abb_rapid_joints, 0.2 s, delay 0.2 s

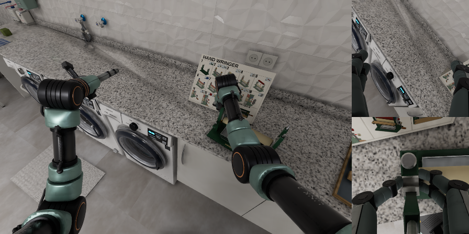R joints 46 -5 53 -17 -85 132, 700 -241 148, 25 -22 -94, -63 -78 1, 19, tips 0 -18 145, 12 18 146, -12 18 146. L joints 22 11 122 4 -83 126, 633 288 384, 87 7 -49, 29 -87 40, 126, tips 0 75 145, 12 -74 147, -12 -74 147. Torso joints 898. Base. Head 0 49. Camera 133 0 757, 66 0 -75, 0 -100 0
T_ROB_R: MoveAbsJ [46.2,-5.1,53.1,-17.2,-85.0,131.5], vmax, fine, tool0;
T_ROB_R: g_MoveTo 19.0;
T_ROB_R: Set_thumb [0.0,-18.0,144.7];
T_ROB_R: Set_index [11.5,18.3,145.8];
T_ROB_R: Set_middle [-11.5,18.0,146.1];
T_ROB_L: MoveAbsJ [21.6,10.7,122.2,4.2,-83.0,125.6], vmax, fine, tool0;
T_ROB_L: g_MoveTo 126.1;
T_ROB_L: Set_thumb [0.0,75.1,145.4];
T_ROB_L: Set_index [11.5,-74.1,146.5];
T_ROB_L: Set_middle [-11.5,-74.1,146.5];
Set_torso [897.8];
Set_base [0.0,0.0,0.0];
Set_head [0.0,48.7];

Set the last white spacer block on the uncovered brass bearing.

T_ROB_R: MoveAbsJ [46.5,-5.2,52.7,-17.3,-85.0,131.6], vmax, fine, tool0;
T_ROB_R: g_MoveTo 23.9;
T_ROB_R: Set_thumb [0.0,-21.3,145.1];
T_ROB_R: Set_index [11.5,21.4,146.0];
T_ROB_R: Set_middle [-11.5,21.0,146.3];
T_ROB_L: MoveAbsJ [21.6,10.7,122.2,4.2,-82.9,125.6], vmax, fine, tool0;
Set_base [0.1,-0.2,0.0];
Set_head [-0.1,48.7];
